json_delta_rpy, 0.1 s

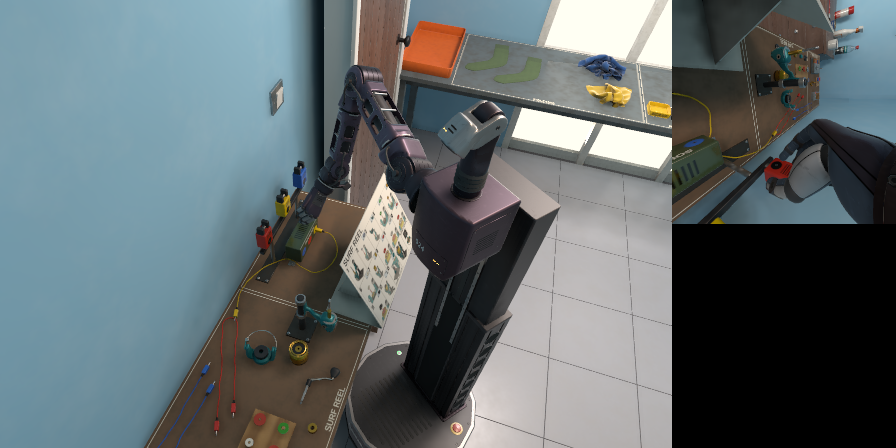R 223 -449 237, 40 -51 -77, 61 77 -20, 15, tips 13 20 104, 12 58 105, 5 37 62, -9 33 56, -18 33 50. Base. Camera 699 489 1373, -36 -56 -74, -85 52 2

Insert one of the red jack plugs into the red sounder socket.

{"arm": {"position": {"x": 0.8, "y": 0.1, "z": -0.1}}, "base": {"forward": 11.1, "left": 6.0, "turn_left": 2.7}}
